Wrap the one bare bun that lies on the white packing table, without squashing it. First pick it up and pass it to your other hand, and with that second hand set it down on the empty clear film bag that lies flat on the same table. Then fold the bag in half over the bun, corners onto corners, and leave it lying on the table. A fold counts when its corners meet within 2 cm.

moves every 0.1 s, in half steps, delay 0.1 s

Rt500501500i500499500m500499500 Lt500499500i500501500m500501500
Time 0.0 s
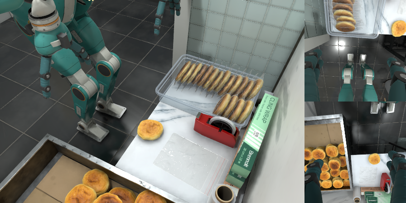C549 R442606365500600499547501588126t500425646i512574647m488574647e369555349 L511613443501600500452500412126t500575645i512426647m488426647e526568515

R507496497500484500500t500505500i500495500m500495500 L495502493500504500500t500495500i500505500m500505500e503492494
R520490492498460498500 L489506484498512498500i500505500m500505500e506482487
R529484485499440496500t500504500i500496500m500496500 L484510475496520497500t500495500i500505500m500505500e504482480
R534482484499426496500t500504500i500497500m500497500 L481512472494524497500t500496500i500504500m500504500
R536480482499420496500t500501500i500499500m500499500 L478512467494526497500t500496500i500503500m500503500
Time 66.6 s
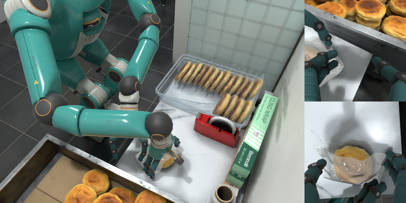C549 R506683344507599512431514429118t500432645i512567647m488567646e429626352 L476683349497569428400500504070t500544646i512457647m488457647e495629462

L495504511
L495502509
L495502509
L496504507m500501500
hold
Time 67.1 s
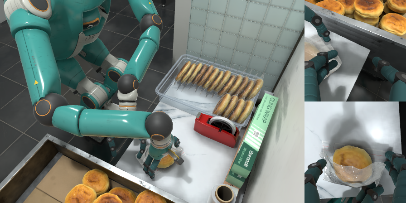C549 R506683344507599513431514429118t500432645i512567646m488567646e429626352 L475684351497569428400500504070t500544646i512457647m488456647e496631464

L502504501502500501500
Lm500502500
hold
L500502500
hold
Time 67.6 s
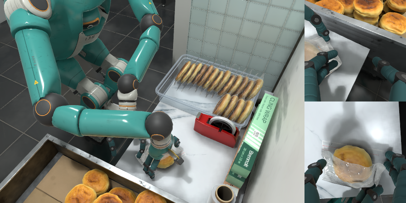C549 R506683344507599513431514429118t500432645i512567646m488567646e429626352 L475684351497569428400500504070t500544646i512457647m488457646e496631464

Lm500502500
R500504500i500499501 L500498500
R500492500 L500482500
R500480500 L500462500
R500472500 L495450506498500499500m500500501
R500472500500502500500 L486448515m500499500
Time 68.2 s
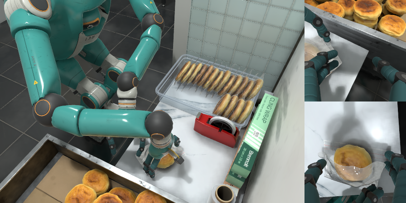C549 R506680344507599513431514429118t500432645i512566647m488567646e429625351 L475678351497569428400500504069t500544646i512457647m488458647e499629465

R509476500491504500500i500501499 L479454523497500501500
R517480502483504503500 L472460528495502502500
R522486505478506504500 L470462532495502502500
R523490503478506504500 L470462532496502500500
R513494500486504502500 L471466530496502500500
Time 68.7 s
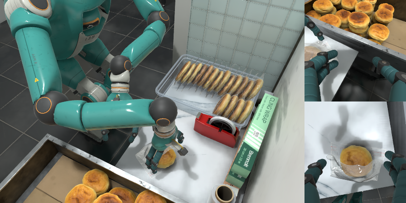C549 R510675345505600499428504431118t500432645i512567646m488567646e433623352 L468666359496566425400500505070t500544646i512457647m488457647e505630469

L476472524496500500500
R500500500 L486484513
hold
L500500500
hold
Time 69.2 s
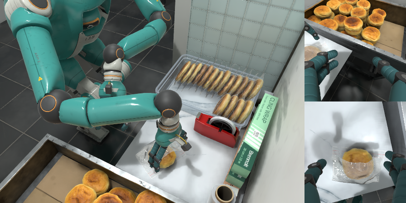C549 R511674345505600495427501431118t500432645i512567646m488567646e434623352 L464661363496565424400500505070t500544646i512457647m488457647e505631471

hold
hold
hold
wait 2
R496496503496500495500t500505500i500494500m500495500
R491492504490502493500t500511501i500491501m500491501
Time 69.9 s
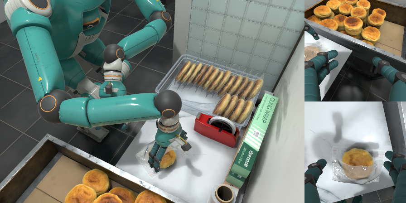C549 R511674345506600495427501431118t500432645i512567646m488567646e433623351 L464661363496565424400500505070t500544646i512457647m488457647e505631471

R489490508489502490500t500502501i500498501m500498501
R491490509489502490500t500499500i500497500m500498500
R490490506488502489500t500505499i500496499m500497499
R490492506489502490500i500496499m500497499
R494496504t500503500i500496500m500496500
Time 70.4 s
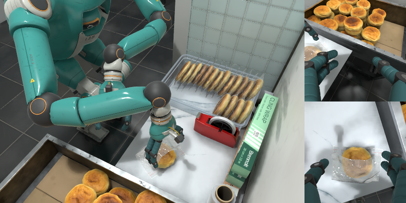C549 R509671346515598484426500433101t500440646i512558646m488559647e425623349 L464661363496565424400500505070t500544646i512457647m488457647e505631471

Rt500501500m500496500
R500500500500500500500t500501500
Rt500499500i500498500m500499500
Rt500501500i500497500m500498500
Ri500499500
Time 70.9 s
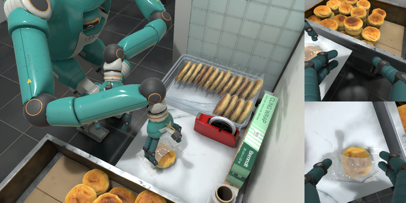C549 R508671346516597482426500433094t500443646i512554646m488555646e425623349 L464661363496565424400500505070t500544646i512457647m488457647e505631471

Rt500503500i500497500m500497500
R500504500
R500510500t500502500i500497500
R497510501501500498500t500500499i500499500m500499500
R497508501t500501500i500498500m500498500
Rt500502500i500500501m500499500
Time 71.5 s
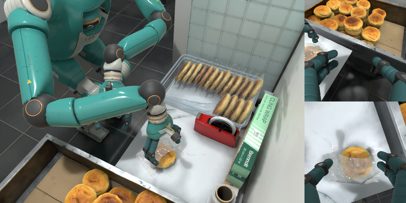C549 R508672346517597483426501433090t500445645i512552646m488552646e424624349 L464661363496565424400500505070t500544646i512457647m488457647e505631471

Ri500501500
Ri500501500
hold
R501502498
R502512496498498499500
R502520496
R503524495499500502500
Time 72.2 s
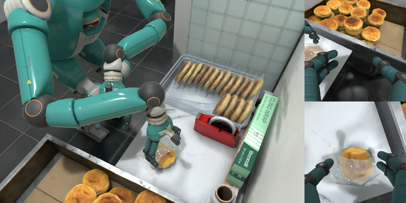C549 R508675346518597482426501432088t500447646i512552647m488552646e424625349 L464661363496565424400500505070t500544646i512457647m488457647e505631471

R504524493
R505524494497500501500
R503522495
R502512496499500502500
R501504498
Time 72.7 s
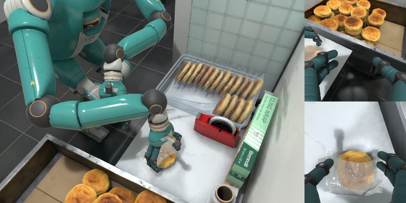C549 R509681344516597481426499433088t500447646i512552647m488552646e425627351 L464661363496565424400500505070t500544646i512457647m488457647e505631471

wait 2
R500500500
R501504498
R502508496
R502510496499500502500
R502510496
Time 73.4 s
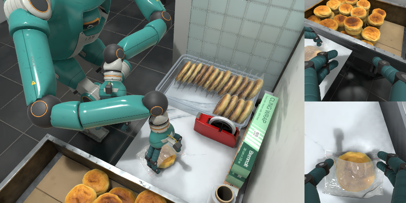C549 R509682344516597481426499433088t500447646i512552647m488552646e426627351 L464661363496565424400500505070t500544646i512457647m488457647e505631471

R504510497
R504510497
R501508498
R500506500
R500504500
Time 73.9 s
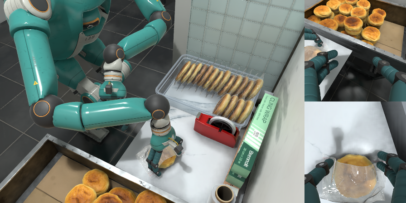C549 R510684343515597481426498433088t500447646i512552647m488552646e427628352 L464661363496565424400500505070t500544646i512457647m488457647e505631471

R500504500
R500506500
R500506500
R500500500
hold
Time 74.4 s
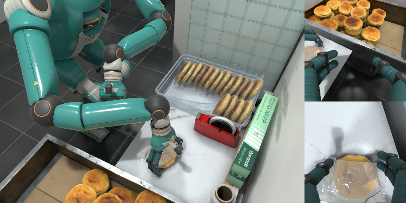C549 R510685343515597480426497433088t500447646i512552647m488552646e427628352 L464661363496565424400500505070t500544646i512457647m488457647e505631471

hold
Rm500500501
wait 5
R500502500499500502500
R500504500
hold
Rm500499500
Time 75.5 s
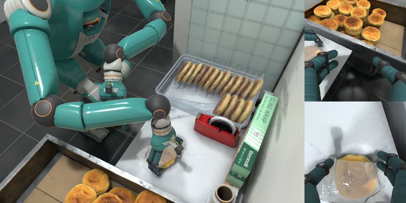C549 R510685343514597480426497433088t500447646i512552647m488552647e427628352 L464661363496565424400500505070t500544646i512457647m488457647e505631471

Rm500499499
hold
hold
R498504499
hold
hold
Rm500500501
hold
Rm500501501
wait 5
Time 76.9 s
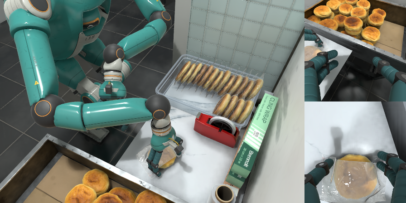C549 R510685343514597480426497433088t500447645i512552647m488552647e427628352 L464661363496565424400500505070t500544646i512457647m488457647e505631471

R500502500
hold
R500504500
hold
hold
hold
Rm500500499
hold
R498502499
hold
R500504500
Rm500500501
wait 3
Rm500499500
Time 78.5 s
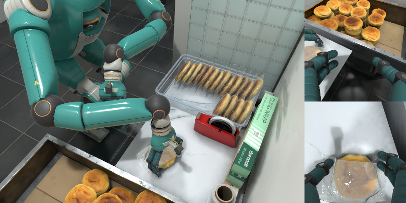C549 R510685343514597480426497433088t500447645i512552647m488552647e427628352 L464661363496565424400500505070t500544646i512457647m488457647e505631471

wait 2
R500494500
R500484500
R501472498
R500466500
R500462500
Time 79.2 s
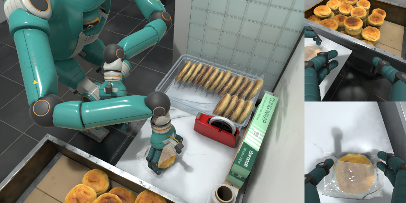C549 R510680343514597480426497433088t500447645i512552647m488552647e427626351 L464661363496565424400500505070t500544646i512457647m488457647e505631471

R500460500
R500466500
R500474500
R501484498
hold
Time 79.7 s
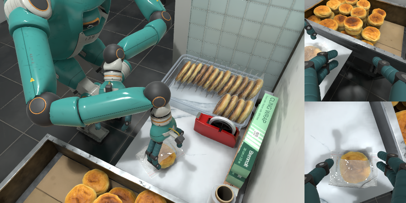C549 R510671343514597480426497433088t500447645i512552647m488552647e427622349 L464661363496565424400500505070t500544646i512457647m488457647e505631471

R500500500
hold
hold
hold
hold
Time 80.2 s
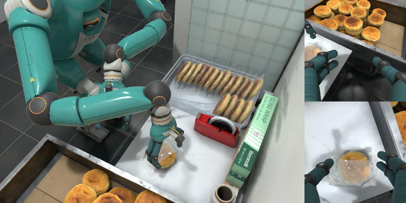C549 R510671343514597480426497433088t500447645i512552647m488552647e428622349 L464661363496565424400500505070t500544646i512457647m488457647e505631471

hold
hold
hold
hold
hold
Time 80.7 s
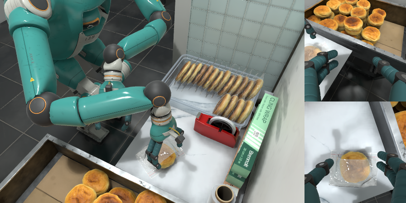C549 R510671343514597480426497433088t500447645i512552647m488552647e428622349 L464661363496565424400500505070t500544646i512457647m488457647e505631471

hold
hold
hold
hold
hold
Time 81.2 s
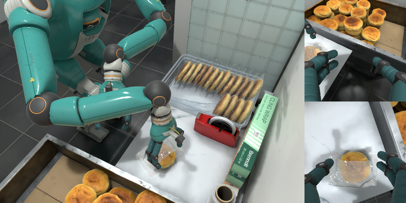C549 R510671343514597480426497433088t500447645i512552647m488552647e428622349 L464661363496565424400500505070t500544646i512457647m488457647e505631471

hold
hold
R498512504505502496500
R496526507506504492500
R496532507504504493500
R499530506502504496500
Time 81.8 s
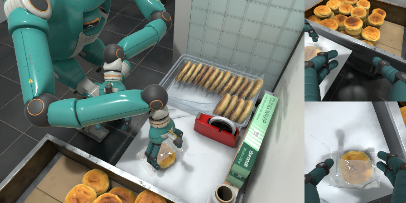C549 R509676344518597483425502434088t500447645i512552647m488552647e425624349 L464661363496565424400500505070t500544646i512457647m488457647e505631471

R499530502499502502500
R501530498497500505500
R503528499497500505500
R503522499495500504500
R501512498
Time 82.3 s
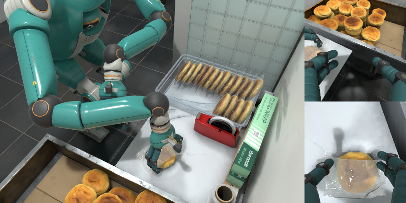C549 R510684344514597480424498435088t500447645i512552647m488552647e427627352 L464661363496565424400500505070t500544646i512457647m488457647e505631471

hold
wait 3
R500504500
R500506500
R500508500
R500508500
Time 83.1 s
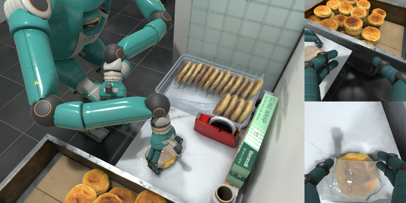C549 R510685344514597480424497435088t500447645i512552647m488552647e427627352 L464661363496565424400500505070t500544646i512457647m488457647e505631471

R499508502
R500500500
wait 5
Rm500500501
R498502499
hold
R500504500
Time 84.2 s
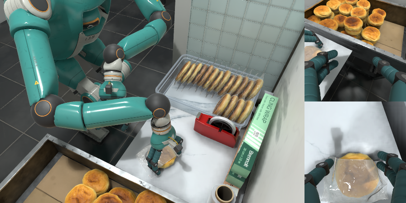C549 R510685344514597480424497435088t500447646i512552647m488552647e427627352 L464661363496565424400500505070t500544646i512457647m488457647e505631471

hold
R502504496
R502504492
R505504491
R505504491m500500499
R504504493
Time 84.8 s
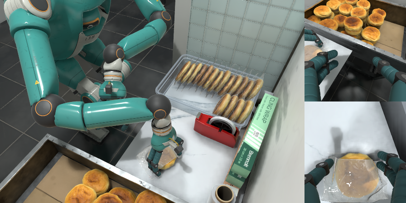C549 R510685343513597480424497435088t500447646i512552647m488552647e428627352 L464661363496565424400500505070t500544646i512457647m488457647e505631471

R503502495
R502502496
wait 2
Rm500500501 Li500503500
Li500501501
hold
Li500501501
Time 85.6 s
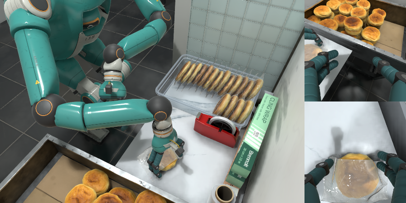C549 R511685342513597480424497435088t500447645i512552647m488552647e428627352 L464661363496565424400500505069t500544646i512459648m488457647e505631471

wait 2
Li500502500
hold
Li500502500
Rm500501500
hold
Li500501500
L504502502i500515501
L520516513496504500500i500515500
L539534525492510503500i500516500
L553542532490512502500i500516499
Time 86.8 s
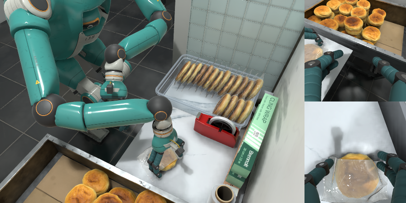C549 R511685342514597480424497435088t500447645i512552647m488552647e428627352 L467663365494563422400500507062t500544646i512473648m488457647e509633476

L556546531488514501500i500514498
L556550522490512502500
L553550511493508501500
L539546498
L529538488
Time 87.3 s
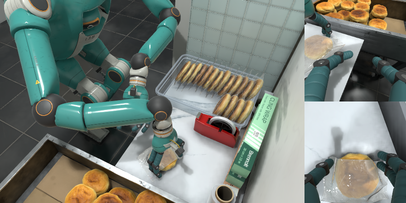C549 R511685342513597480424497435088t500447645i512552647m488552647e428627352 L481676371486556419402501517054t500544646i512488646m488457647e516636488

L514520489499500502500
hold
hold
hold
Rm500499500 L500502500
L501504498
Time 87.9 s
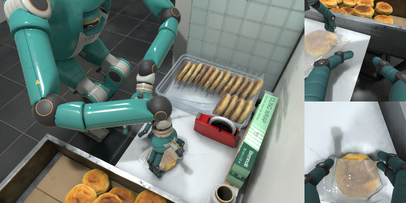C549 R511685342514597480424497435088t500447645i512552647m488552647e428627352 L484680369485556418402500517054t500544646i512488646m488457647e516636487

R500504500 L503508495
L505510491
L505512489
L505510489
L507506490
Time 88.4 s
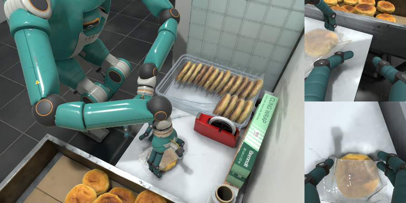C549 R511685342514597480424497435088t500447645i512552647m488552646e428627352 L485683367485556418402500517054t500544646i512488646m488457647e515635485

L508504488
Rm500499501 L509502487
L509500487
L508500488
L507500490
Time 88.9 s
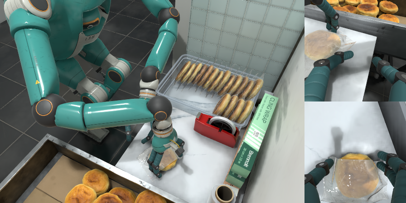C549 R511685342513597480424497435088t500447645i512552647m488552647e428627352 L488683364485556418402500518054t500544646i512488646m488457646e515633482

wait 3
Rm500499500
hold
L503498499
L504496497
L505496496
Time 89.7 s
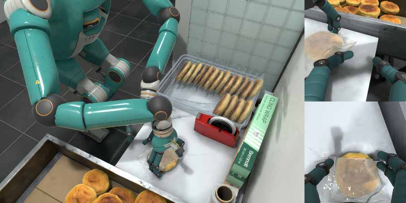C549 R511685342513597480424497435088t500447645i512552647m488552647e428627352 L488682363485556418402500517054t500544646i512488646m488458646e515632481

L505496496
Rt500499500 L505494496
L503494495
hold
hold
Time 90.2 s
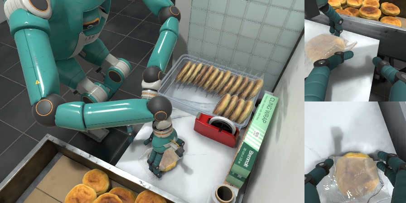C549 R511685342513597480424497435088t500447645i512552647m488552647e428627352 L489681362485556418402500517054t500544646i512488646m488458646e515631480

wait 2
R502506496
R503506495
R505504496
R505504494
R504504493t500501500
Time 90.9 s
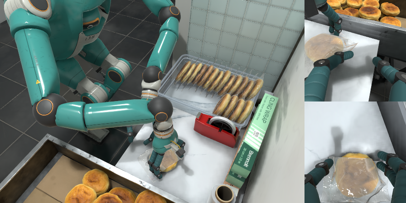C549 R511685341513597480424497435089t500446645i512552647m488552647e429627352 L489681362485556418402500517054t500544646i512488646m488457646e515631480

R503504495
hold
R501504498
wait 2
L504500497
L505500494
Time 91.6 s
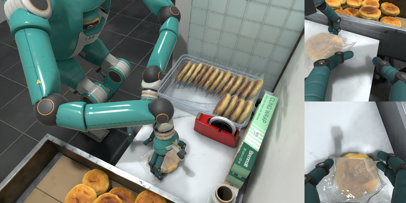C549 R512685340513597480424497435088t500447645i512552647m488552647e429626352 L489681361485556418402500517054t500544646i512488646m488457646e515630480

L505500491
L505500491
L503498495
hold
hold
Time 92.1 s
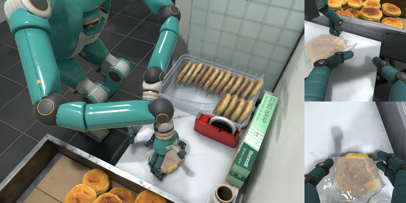C549 R512685340513597480424497435088t500447645i512552647m488552647e429626352 L490681360485556418402500517054t500544646i512488646m488457646e515629478

hold
hold
hold
hold
hold
Rm500500501
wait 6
Rm500500499
hold
hold
hold
R500504500m500500501
hold
hold
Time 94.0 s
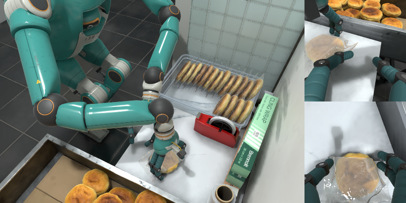C549 R512685340514597480424497435088t500447645i512552647m488552646e429626352 L490681360485556418402500517054t500544646i512488646m488457646e515629478

hold
R498496499
R498484499m500499500
R501472498
R502464501 L499500502
R502460501 L489498512
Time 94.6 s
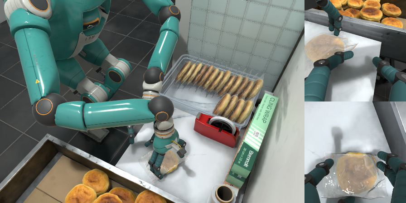C549 R512681340514597480424497435088t500447645i512552647m488552647e429625351 L490681360485556418402500517054t500544646i512488646m488457646e515629478

R500460500m500501500 L477492522503500499500
R501464498 L471474521505498498500
R500470500 L469454516507496499500
R500482500 L470444510507494499500
L472442506510494498500
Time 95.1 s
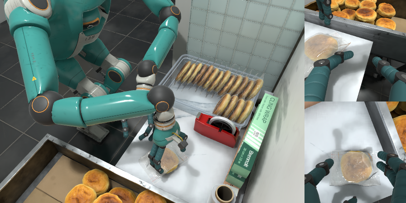C549 R512672340514597480424497435088t500447645i512552647m488552647e429621349 L484675364487559420401500516054t500544646i512488646m488457646e516631481

L472444506510494498500
L477452506508494497500
L486472502
L496492500502500501500
L500500500
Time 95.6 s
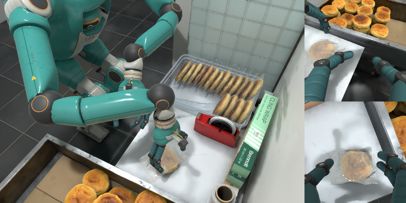C549 R512671340514597480424497435088t500447645i512552647m488552647e430621349 L478662366492564424401501511054t500544646i512488646m488457646e516627477

hold
R500498500t500496500i500504500m500504500 L497498501t500496500i500482501m500503500
R498484499t500489500i500511500m500511500 L486488506t500505500i500468501m500495500
R496468500 L471478512t500511500i500462500m500489500
R494458499 L461472514
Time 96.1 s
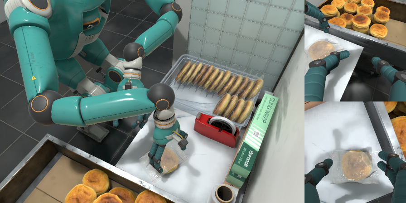C549 R512668339514597480424497435101t500440646i512559647m488559647e429619348 L476660367492564424401500511066t500545646i512468648m488456647e516626477

R494458499 L460472516e498492490
R495462497 L465474516i500494499
R496470498 L471478512
R498484499 L484488505
hold
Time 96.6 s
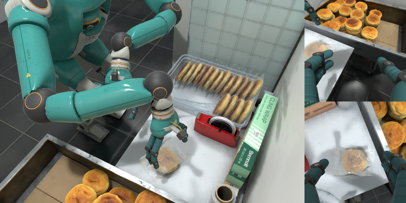C549 R510659339514597480424497435109t500436645i512563647m488563647e429615346 L467653371492564424401500511090t500554646i512447647m488447647e515625475

R500500500 L500500500
hold
hold
hold
hold
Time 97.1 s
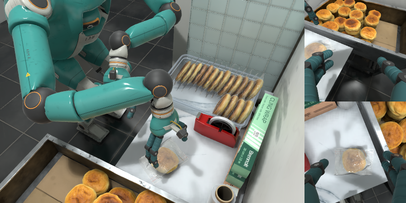C549 R510658339514597480424497435109t500436645i512563647m488563647e429615346 L467653371492564424401500511090t500554646i512447647m488447647e515625475

hold
hold
hold
